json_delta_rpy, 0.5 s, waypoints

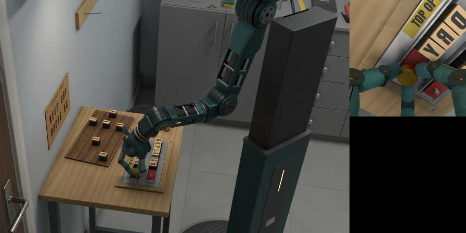R 144 408 40, 0 0 -100, -60 -80 0, 21, tips 0 -19 151, 17 10 152, -16 9 152. Base. Camera -946 1174 1239, 62 -53 -58, -61 -79 7

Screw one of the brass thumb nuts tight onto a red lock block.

{"arm": {"position": {"x": -0.1, "y": 0.4, "z": 0.2}, "rotation": {"roll": -0.1, "pitch": 0.1, "yaw": -36.0}, "grip": 0.04, "thumb": {"thumb_x": 0.0, "thumb_y": 6.7, "thumb_z": -3.0}, "index": {"index_x": -8.4, "index_y": -6.2, "index_z": -5.1}, "middle": {"middle_x": 8.0, "middle_y": -6.0, "middle_z": -4.0}}}
